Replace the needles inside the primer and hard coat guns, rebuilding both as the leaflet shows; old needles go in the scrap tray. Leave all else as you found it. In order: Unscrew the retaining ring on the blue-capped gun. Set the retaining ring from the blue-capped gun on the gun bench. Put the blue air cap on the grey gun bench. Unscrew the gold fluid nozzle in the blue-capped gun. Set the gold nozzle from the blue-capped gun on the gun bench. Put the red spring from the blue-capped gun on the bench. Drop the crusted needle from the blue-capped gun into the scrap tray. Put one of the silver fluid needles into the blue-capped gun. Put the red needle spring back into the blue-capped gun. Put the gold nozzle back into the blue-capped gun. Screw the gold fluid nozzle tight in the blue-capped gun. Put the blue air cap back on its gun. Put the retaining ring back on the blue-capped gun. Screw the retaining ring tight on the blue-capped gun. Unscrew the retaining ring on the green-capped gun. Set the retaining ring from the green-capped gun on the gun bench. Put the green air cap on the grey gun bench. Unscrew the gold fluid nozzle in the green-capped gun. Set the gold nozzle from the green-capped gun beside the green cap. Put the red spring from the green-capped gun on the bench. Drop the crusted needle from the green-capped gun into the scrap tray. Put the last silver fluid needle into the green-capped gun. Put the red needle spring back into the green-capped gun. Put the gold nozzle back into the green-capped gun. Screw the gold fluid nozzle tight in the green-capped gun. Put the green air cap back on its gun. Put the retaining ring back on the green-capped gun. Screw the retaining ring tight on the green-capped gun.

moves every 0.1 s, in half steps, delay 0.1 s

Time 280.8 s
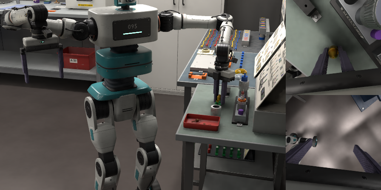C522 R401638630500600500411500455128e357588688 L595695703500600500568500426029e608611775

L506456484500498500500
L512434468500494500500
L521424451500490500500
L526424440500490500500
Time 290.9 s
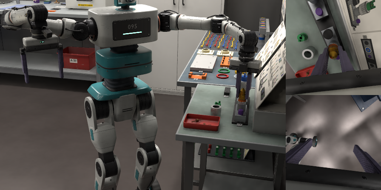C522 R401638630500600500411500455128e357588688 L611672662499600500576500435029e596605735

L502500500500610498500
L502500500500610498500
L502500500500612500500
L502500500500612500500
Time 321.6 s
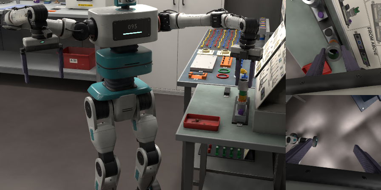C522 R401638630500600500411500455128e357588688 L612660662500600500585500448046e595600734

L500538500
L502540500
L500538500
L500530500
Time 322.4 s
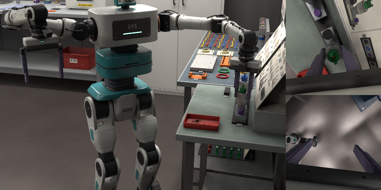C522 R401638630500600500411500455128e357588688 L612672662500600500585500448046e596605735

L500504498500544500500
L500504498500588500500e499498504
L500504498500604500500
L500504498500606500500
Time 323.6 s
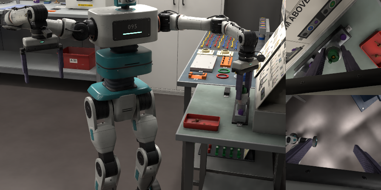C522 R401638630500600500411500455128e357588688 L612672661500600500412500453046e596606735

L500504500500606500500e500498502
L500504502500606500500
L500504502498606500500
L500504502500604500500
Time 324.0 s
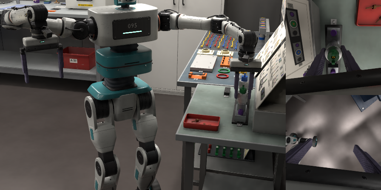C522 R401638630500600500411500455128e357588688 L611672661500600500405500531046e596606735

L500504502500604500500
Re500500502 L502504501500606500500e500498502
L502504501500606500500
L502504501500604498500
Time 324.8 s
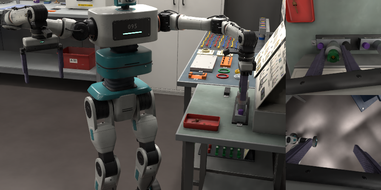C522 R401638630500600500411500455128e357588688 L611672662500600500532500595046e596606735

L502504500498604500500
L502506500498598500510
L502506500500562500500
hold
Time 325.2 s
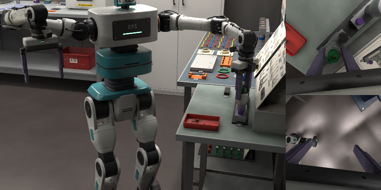C522 R401638630500600500411500455128e357588688 L611673662500600501583500555056e596607735

L501502498498504500500
L500498498498492500500
L500496500500452500500e499492504
L500498500500412500500
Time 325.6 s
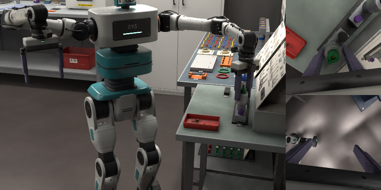C522 R401638630500600500411500455128e357588688 L612673662500600500575500566056e596606735

L500498498500394500500
L500498500500390500500
L500498500500390500500e500496500
L500500500500390500500
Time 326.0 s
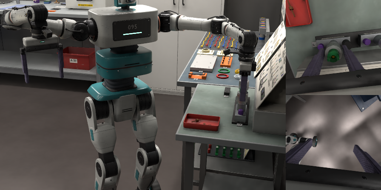C522 R401638630500600500411500455128e357588688 L612672661500600500504500600056e596606735

L500500500500388500500
L500502500500388500500e500498498
L500500500500390500500
L500498500500390500500
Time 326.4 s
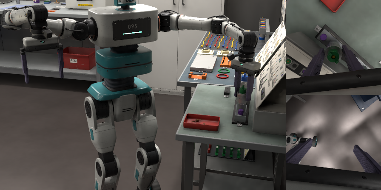C522 R401638630500600500411500455128e357588688 L612672661500600500428501569056e596606735

L500500502500390502500e500498498
L500500500500390502500
L500500500500390500500
L498502500500390500500e500496502
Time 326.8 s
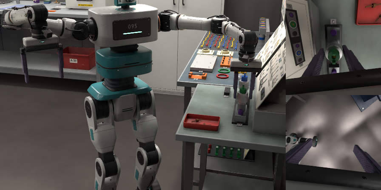C522 R401638630500600500411500455128e357587688 L612672661500600500400500493056e596606735

L500500500500390500500
L500498500500390500500
L500500500500390500500
L500500500500390500500e500498498
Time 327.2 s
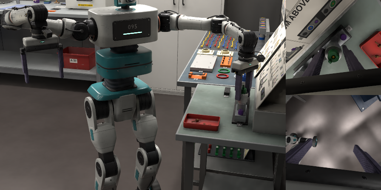C522 R401638630500600500411500455128e357588688 L612672661500600500438500422056e596606735

L500500500499388502500
L500500500498388500500e502494500
L500502500500390500500
L500500498500390500500
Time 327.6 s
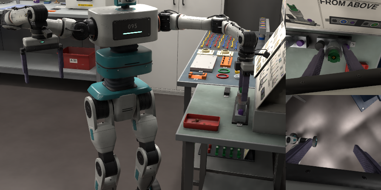C522 R401638630500600500411500455128e357588688 L612672661500600500517500401056e596605735

L500500500500390502500
L500500500500390500500e499494504
L500500500500390500500
L500498500500398500500
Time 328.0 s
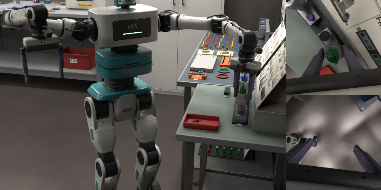C522 R401638630500600500411500455128e357588688 L612672661500600500584500447056e596605735

L500500500500436500500
hold
hold
L500500500500500500460
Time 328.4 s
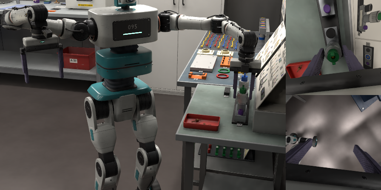C522 R401638630500600500411500455128e357588688 L612672661500600500596500473056e596605735

L500500500500500500460
L500500500500500500460
hold
L502500500500500500460
L502500500500500500490
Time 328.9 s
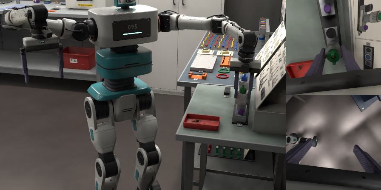C522 R401638630500600500411500455128e357588688 L611672661500600500596500472046e596605735

L502500500500500500490
L502500500500500500490
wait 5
L502500500500546500500
L502500500500592500500e500498502
L502500500500610500500
L502500500500612500500
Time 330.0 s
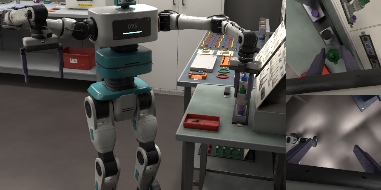C522 R401638630500600500411500455128e357587688 L611672661500600500568500427046e596605735

L502500500500612500500
L502500500500610500500e499498504
L502500500500610500500
L502500500500612500500
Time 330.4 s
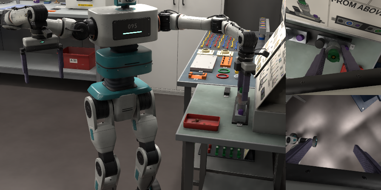C522 R401638630500600500411500455128e357588688 L611672661500600500491500400046e596605735

L502500500500612500500
L502500500500610500500e500498498
L502500500500610500500
L502500500500612500500
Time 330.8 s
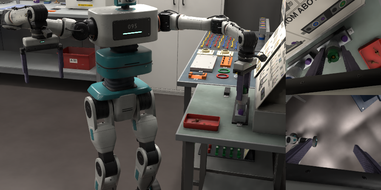C522 R401638630500600500411500455128e357587688 L611673662500600500420500440046e596606735

L502500500500612500500e499498502
L502500500500612500500
L501500498500610500500
L501500498498610500500
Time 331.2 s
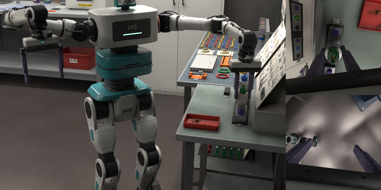C522 R401638630500600500411500455128e357588688 L611673662500600500402500519046e596606735

L501500498498610500500e501496504
L502500500500610500500
L500500500500610500500
L500500498500612500500
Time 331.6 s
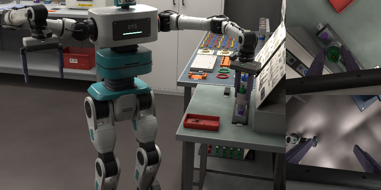C522 R401638630500600500411500455128e357588688 L612673662500600500448500585046e596606735

L500500498500612500500e499500502
L500500500498610500500
L500500500500610500500
L500500500500610500500e499498504
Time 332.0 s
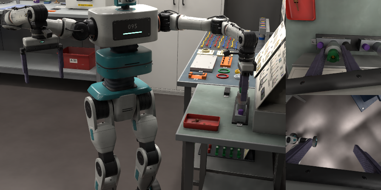C522 R401638630500600500411500455128e357588688 L612673661500600500529500596046e596607735

L500500500498610500500
L500500500498604500510
L500500500498566500500
hold
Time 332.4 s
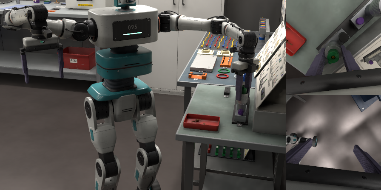C522 R401638630500600500411500455128e357588688 L612673661500600500583500555046e596607735

hold
L500500500500492500500
L500500500500454500500
L500500500500412500500e500496502
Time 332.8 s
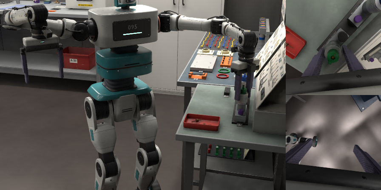C522 R401638630500600500411500455128e357588688 L612673661500600500575500566056e596607735

L500500500500392500500
L500500498500390500500
L500502500500390500500e500494498
L500500500500390500500
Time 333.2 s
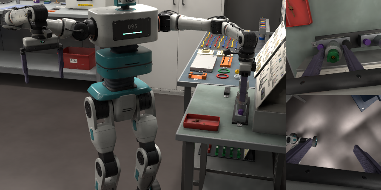C522 R401638630500600500411500455128e357588688 L612673661500600500503500600056e596606735

L500498500500390500500
L500500500500390500500
L500500500500390500500
L500500500500388502500e499496502
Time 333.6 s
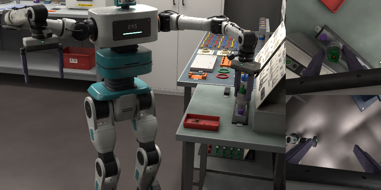C522 R401638630500600500411500455128e357588688 L612673661500600500428500570056e596606735

L500500500500388502500
L500500500500390500500
L500500500500390500500
L500500500500390500500e500494498
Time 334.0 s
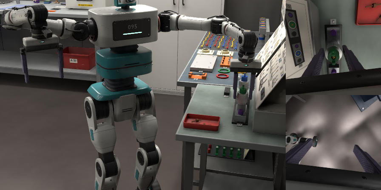C522 R401638630500600500411500455128e357588688 L612673661500600500400500493056e596606735

L500500500500390500500
L500500500500390500500
L500500502500390502500
L500500500499390502500e501496498
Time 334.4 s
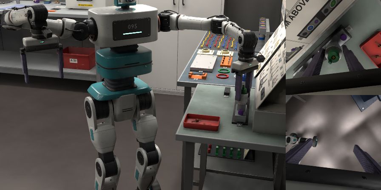C522 R401638630500600500411500455128e357588688 L612673661500600500438500421056e596606735

L500500500500390500500
L500500500500390500500
L498500500500390500500
L500500500500388500500e500496498
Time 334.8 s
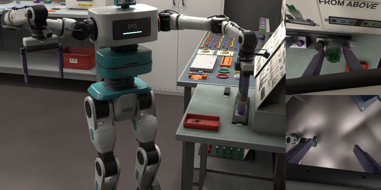C522 R401638630500600500411500455128e357588688 L612673661500600500517500401056e596606735

L500500500500388500500
L500500498498390500500
L500500500498390500500e502498501
L502500501500398500500
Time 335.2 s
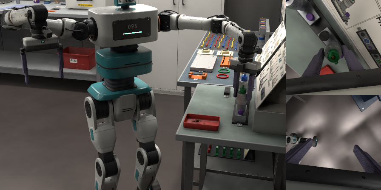C522 R401638630500600500411500455128e357588688 L612673661500600500585500447056e596605735

L500498500500436500500
hold
hold
L500502500500500500460
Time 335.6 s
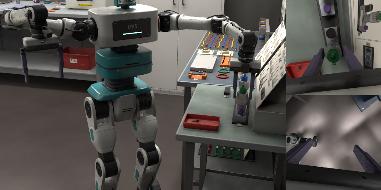C522 R401638630500600500411500455128e357588688 L612673661500600500596500472056e596605735

L500500500500500500460
L500500500500500500460
hold
L500500500500500500460
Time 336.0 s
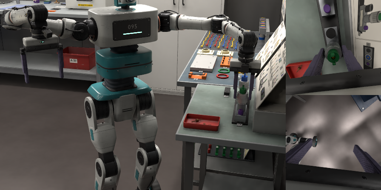C522 R401638630500600500411500455128e357588688 L611673661500600500596500473046e596605735

L502500500500500500490
L502500500500500500490
L502500500500500500490
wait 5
L502500500500546500500
L502500500500594500500e500498498
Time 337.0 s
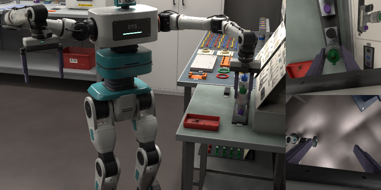C522 R401638630500600500411500455128e357588688 L611673661500600500592500460046e596605735

L502500500500610500500
L502500500500610500500
L502500500500612500500e499498502
L502500500500612500500
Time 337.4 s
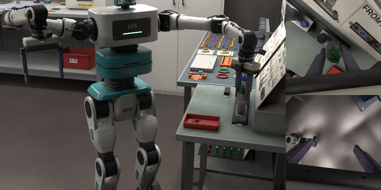C522 R401638630500600500411500455128e357588688 L611673661500600500532500405046e596605735

L502500500500612500500
L502500500500612500500
L502500500500612498500e500496502
L502500500500612498500
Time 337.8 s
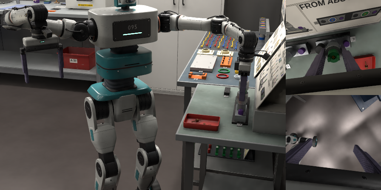C522 R401638630500600500411500455128e357588688 L611673662500600500451500413046e596605735

L502500500500610498500
L502500500500610498500
L502500500500610498500e500496502
L502500500500610498500
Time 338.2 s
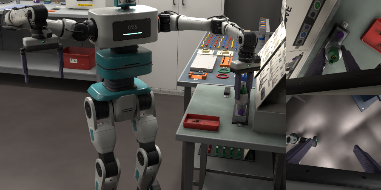C522 R401638630500600500411500455128e357588688 L611673662500600500403500477046e596606735

L502500500498612499500
L502500500498612500500
L502500500500610500500e499498502
L502500500500610498500
